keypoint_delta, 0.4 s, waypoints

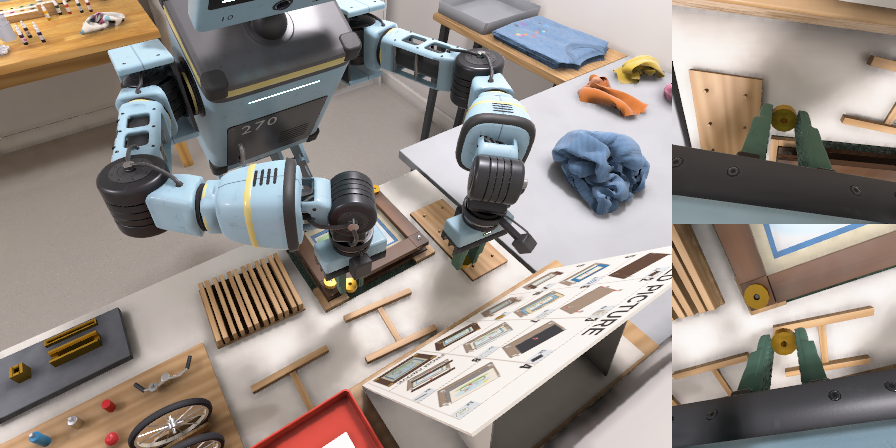R 17 614 396, 0 100 0, 90 0 44, 24. L 241 623 453, 1 100 1, -91 1 -41, 25. Base. Camera 706, -1 75 66, 100 1 0

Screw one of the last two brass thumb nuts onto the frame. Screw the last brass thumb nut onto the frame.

R447497576519500487478500515 L472489536523499483471500516 B500500500
